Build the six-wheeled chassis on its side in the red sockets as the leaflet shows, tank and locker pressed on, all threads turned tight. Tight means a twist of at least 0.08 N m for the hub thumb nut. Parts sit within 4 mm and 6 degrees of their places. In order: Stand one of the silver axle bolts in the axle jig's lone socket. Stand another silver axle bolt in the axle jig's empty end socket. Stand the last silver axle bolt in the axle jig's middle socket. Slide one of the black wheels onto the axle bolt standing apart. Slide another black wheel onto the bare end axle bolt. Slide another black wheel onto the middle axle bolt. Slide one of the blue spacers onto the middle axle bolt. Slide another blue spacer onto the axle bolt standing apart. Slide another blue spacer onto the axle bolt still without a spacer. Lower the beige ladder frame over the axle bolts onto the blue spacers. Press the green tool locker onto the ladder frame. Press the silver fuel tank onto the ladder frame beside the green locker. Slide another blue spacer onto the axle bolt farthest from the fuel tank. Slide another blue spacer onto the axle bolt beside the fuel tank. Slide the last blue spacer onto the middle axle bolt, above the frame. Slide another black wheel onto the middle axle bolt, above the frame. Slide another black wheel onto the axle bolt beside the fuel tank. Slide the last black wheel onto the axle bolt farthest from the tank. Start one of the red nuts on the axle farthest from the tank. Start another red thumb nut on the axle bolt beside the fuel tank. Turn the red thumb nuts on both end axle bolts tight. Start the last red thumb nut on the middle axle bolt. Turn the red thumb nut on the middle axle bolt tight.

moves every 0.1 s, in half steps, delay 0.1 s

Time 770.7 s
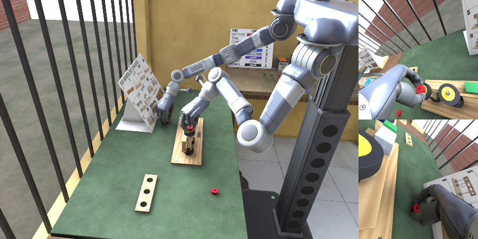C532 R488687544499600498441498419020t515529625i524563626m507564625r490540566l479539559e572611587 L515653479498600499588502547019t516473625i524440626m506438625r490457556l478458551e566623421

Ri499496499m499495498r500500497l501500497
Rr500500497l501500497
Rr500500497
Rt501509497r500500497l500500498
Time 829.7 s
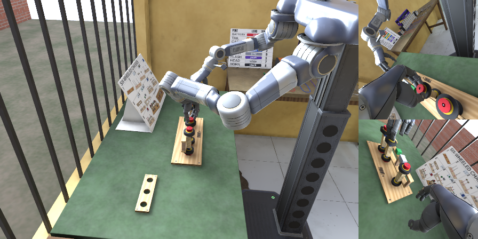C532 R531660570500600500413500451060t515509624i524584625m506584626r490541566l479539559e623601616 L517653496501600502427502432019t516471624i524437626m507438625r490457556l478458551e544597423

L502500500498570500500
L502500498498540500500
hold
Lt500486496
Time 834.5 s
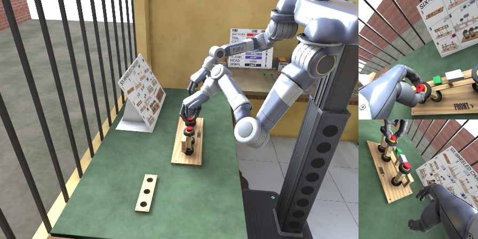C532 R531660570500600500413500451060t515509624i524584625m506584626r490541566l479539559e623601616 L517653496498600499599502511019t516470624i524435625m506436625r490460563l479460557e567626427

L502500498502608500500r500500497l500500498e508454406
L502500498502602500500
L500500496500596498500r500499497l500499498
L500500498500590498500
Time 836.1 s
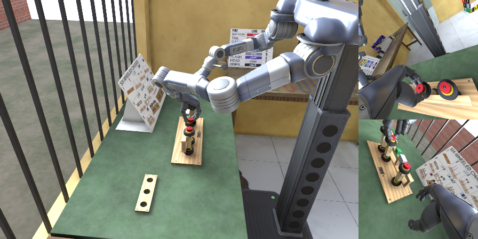C532 R531660570500600500413500451060t515509624i524584625m506584626r490541566l479539559e623601616 L517653496503600501404503471019t516470624i524436625m507437625r490457556l478458551e539591436

hold
hold
Li499506499
Lt500494498i500503499m500502499
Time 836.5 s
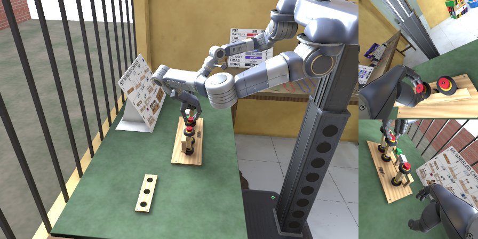C532 R531660570500600500413500451060t515509624i524584625m506584626r490541566l479539559e623601616 L517653496503600501402503479019t515470624i524436625m507437625r490457556l478458551e538590438

L504498500498496500500t500501500i500500499m500499500
L504498498500474500500t500502500i500498500m500498500
L502498498500448502500t500503500i500497500m500497500
L502498496500420502500t500503500i500496500m500496500e526524420
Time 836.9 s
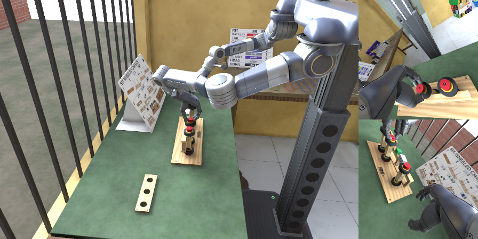C532 R531660570500600500413500451060t515509624i524584625m506584626r490541566l479539559e623601616 L517653496503600500404503471022t515472624i524435625m507435625r490457556l478458551e539591436

L503500494502400500500t500507500i500493500m500493500r500502502l500501502
L503500494502392500500m500494500r500501504l500501503e557538399
L502498498502392500500m500496500r500503504l501503504
L504498500502398500500r500501506l501501505e560526426
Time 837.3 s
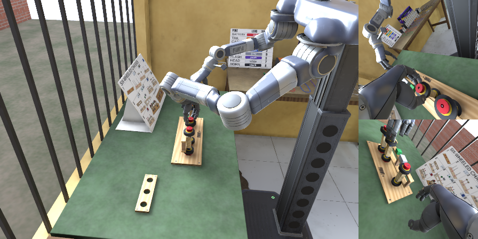C532 R531660569500600500413500451060t515509624i524584625m506584626r490541566l479539559e624601616 L517653496501600501447502415035t515478624i524428625m507428625r490458558l478459553e548598416

L504498500500404502500r500501503
L502500500500412502500r500500502l500500503
L504500500502416500500r500500502
L504500498502418500500l500500502
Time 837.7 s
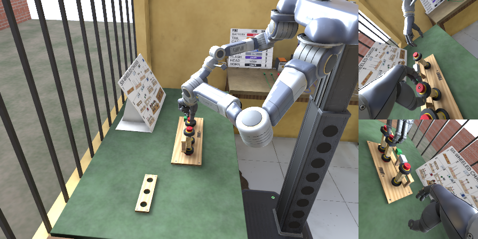C532 R531660570500600500413500451060t515509624i524584625m506584626r490541566l479539559e623601616 L517653496499600501518501402038t515480624i524427625m507427625r490460563l479461558e559603403

L504500500500418500500r500500502
L502498500500414500500r500500502
L500498500500408502500
L500500500500398502500
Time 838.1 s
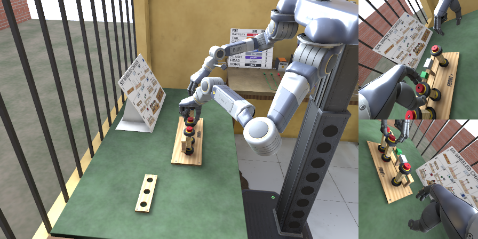C532 R531660569500600500413500451060t515509624i524584625m506584626r490541566l479539559e623601616 L518653496499600502573502432038t515480624i524427625m507427625r490460565l478461559e566612404

L500500500498390500500e490550597
L500502498498390500500
L502502498498400500500e469514601
L504502498498418500500
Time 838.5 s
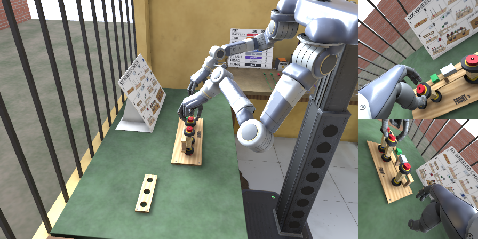C532 R531660570500600500413500451060t515509624i524584625m506584626r490541566l479539559e623601616 L517653496497600501600503505038t515480624i524427625m507427625r490460566l478461560e566624424

L504500496496444500500
L504500496496474500500
hold
hold
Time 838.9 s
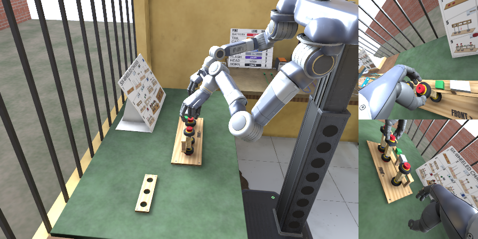C532 R531660570500600500413500451060t515509624i524584625m506584626r490541566l479539559e623601616 L517653496497600498588503547038t515480624i524427625m507427625r490460566l478461560e562624437

Lt500497500i500502500m500503500
Lt500488500i500510500m500511500
Lt500488500i500511500m500512500
L502500496502506500500t500498500i500502500m500501500
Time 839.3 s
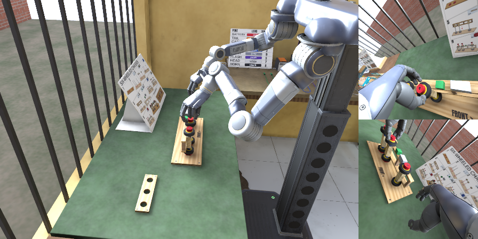C532 R531660570500600500413500451060t515509624i524584625m506584626r490541566l479539559e623601616 L517653496497600498588503547031t515476624i524430625m507431625r490460566l478461560e562624437

L502500496502526500500t500495499i499500500m500501499r500500499l501500499
L502500496500552500500t501490497i499502499m499504498r500500497l501500497e513498449
L502500496500580498500t501487496i499506498m499506497
L500500496500600498500m500506498r500500497l501500497e524484402
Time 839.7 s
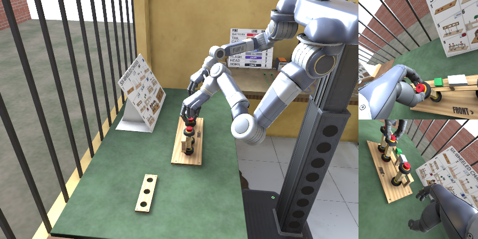C532 R531660570500600500413500451060t515509624i524584625m506584626r490541566l479539559e623601616 L518653496497600499596503528021t516470624i523434625m506435625r490460565l479461558e564624431

L502498498500608500500i499507498m500506498r500500497
L502498498502608500500t499489497l500500498e506448404
L502498498502602500500r500500497l500500498
L502500496502596500500i500506499l500500498
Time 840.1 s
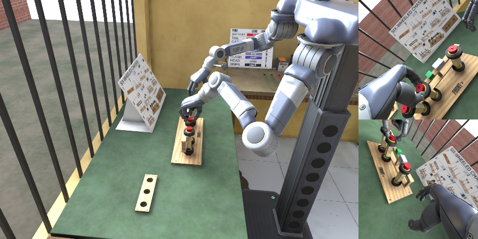C532 R531660570500600500413500451060t515509624i524584625m506584626r490541566l479539559e623601616 L518653496498600500587502451019t516470624i523435625m506436624r490460561l479461555e568618410

L500500498502590498500r500499497l500499498
L498498498500584498500
L500498498500580498500
L500498500502584498500r500499499l500499498
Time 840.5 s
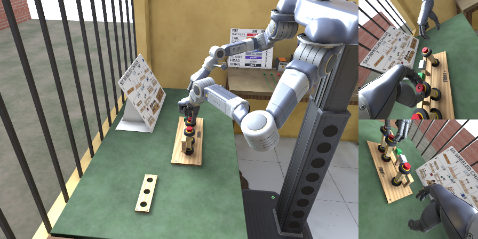C532 R531660570500600500413500451060t515509624i524584625m506584626r490541566l479539559e623601616 L518653496499600501535501406019t515470624i524435625m506436624r490459558l479460553e560602401

L500498500502590498500
L500498500500596500500
L502500500500604500500r499499499
L502500500500608500500e438468596
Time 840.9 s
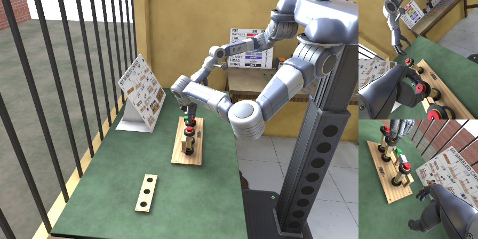C532 R531660569500600500413500451060t515509624i524584625m506584626r490541566l479539559e623601616 L517653496501600502468502405019t515470624i524436625m506436624r490459557l478459551e551599410

L502498500500610500500
L502498500500598500500
L502498500500578500500e471470584
L502498498500550500500
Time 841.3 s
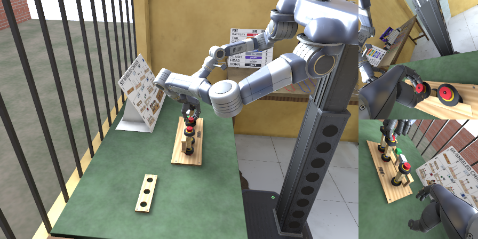C532 R531660570500600500413500451060t515509624i524584625m506584626r490541566l479539559e623601616 L517653496503600501410503457019t515470624i524436625m506436624r490458556l478459551e540592431

L502498496500522500500
L502498496
hold
hold
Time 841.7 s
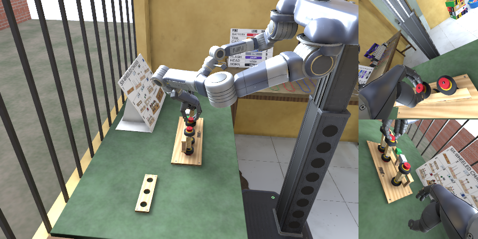C532 R531660570500600500413500451060t515509624i524584625m506584626r490541566l479539559e624601616 L517653496503600501402503479019t515470624i524436625m506436625r490458556l478459551e538590438

hold
L502496498t500491498i499504499m500504499
L502496498500496502500t500496499i500502499m500502499
L502496496500474502500t500501500i500499500m500499500
L502496496500448500500t500502500i500498500m500498500
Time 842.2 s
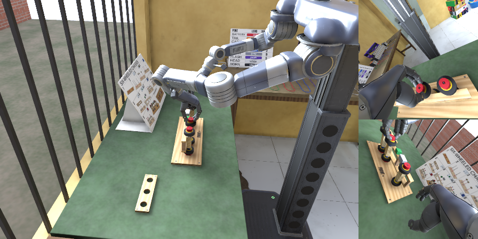C532 R531660570500600500413500451060t515509624i524584625m506584626r490541566l479539559e624601616 L517653496502600500402502478020t515470624i524435625m506436625r490458556l478459551e538590438

L502498496500420500500t500503500i500497500m500497500e526522420
L502500496500400500500t500504500i500496500m500496500
L502500496502392500500t500507500i500494500m500494500r500502503l501502502e555534399
L504498496502392502500m500495500r500502506l500502505
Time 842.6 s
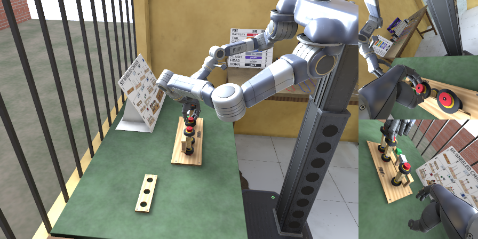C532 R531660570500600500413500451060t515509624i524584625m506584626r490541566l479539559e624601616 L517653496502600500430502429027t515474624i524432625m506432625r490458556l478459551e544595421

L504498498502400502500i500497500m500496500r500500505l500501504
L504500500502408500500r500500503l500500502e548512443
L504500500502414500500i500499500r500500502l501500502e539510458
L504500500500418500500r500500502e542534478
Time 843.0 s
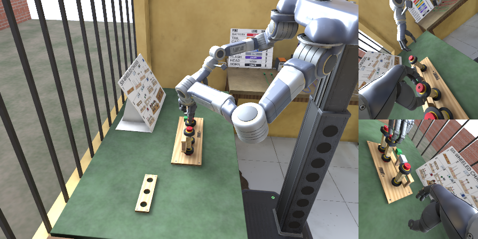C532 R531660569500600500413500451060t515509624i524584625m506584626r490541566l479539559e623601616 L517653496500600502500502400037t515479624i524427625m506427625r490459562l478460555e556600404

L504500500500418500500r500500502
L502498500500416500500r500500502l500500502
L502498500500414502500r500500502
L500500500500408502500r500500502l500500502
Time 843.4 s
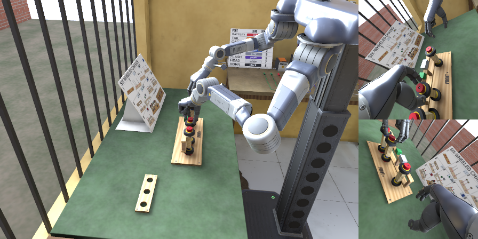C532 R531660570500600500413500451060t515509624i524584625m506584626r490541566l479539559e623601616 L518653496499600502560502420038t515479624i524427625m506426625r490460564l479461557e564608402

L500502498500400500500
L500500498498392500500
L502502498498390500500e477534608
L504504498498398500500
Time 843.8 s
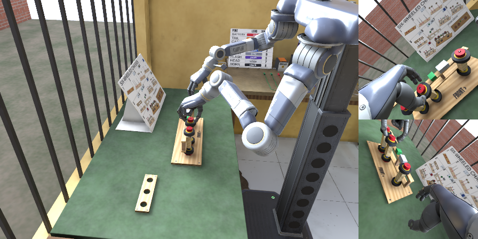C532 R531660570500600500413500451060t515509624i524584625m506584626r490541566l479539559e623601616 L517653496498600501598503482038t515479624i524427625m506426625r490459566l478461559e568623418

L504502498496416500500
L504502498496442500500
L504500496498472500500
hold
